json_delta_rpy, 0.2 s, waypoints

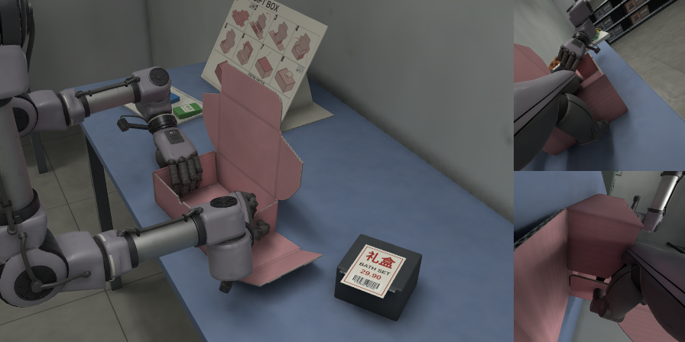R 480 -102 53, 88 22 -42, -17 97 15, 0, tips 16 35 110, 21 47 108, 5 46 63, -12 43 56, -28 40 51. L 397 121 18, -8 -25 -96, -3 97 -25, 13, tips 15 -34 122, 22 -62 124, 5 -62 124, -12 -62 121, -32 -66 109. Base. Camera -36 -938 802, 44 72 -54, 85 -52 0

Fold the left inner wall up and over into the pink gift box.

{"right": {"position": {"x": -3.8, "y": -0.1, "z": -10.1}, "rotation": {"roll": -0.1, "pitch": -2.8, "yaw": 0.9}, "thumb": {"thumb_x": 3.3, "thumb_y": 22.1, "thumb_z": -13.6}, "index": {"index_x": -1.1, "index_y": -15.0, "index_z": -11.7}, "middle": {"middle_x": 0.0, "middle_y": 0.0, "middle_z": -0.1}, "ring": {"ring_x": 0.2, "ring_y": 0.1, "ring_z": -0.1}, "little": {"little_x": 0.2, "little_y": 0.1, "little_z": -0.1}}, "left": {"position": {"x": 0.0, "y": -1.3, "z": 1.8}, "rotation": {"roll": 3.3, "pitch": -0.3, "yaw": 1.5}, "grip": 0.10, "thumb": {"thumb_x": 0.0, "thumb_y": 1.0, "thumb_z": 0.0}, "index": {"index_x": 0.0, "index_y": -1.0, "index_z": 0.0}, "middle": {"middle_x": 0.0, "middle_y": -1.0, "middle_z": 0.0}, "ring": {"ring_x": 0.0, "ring_y": -1.0, "ring_z": 0.0}, "little": {"little_x": 0.0, "little_y": -1.0, "little_z": 0.0}}, "base": {"forward": 0.0, "left": 0.1, "turn_left": 0.0}}
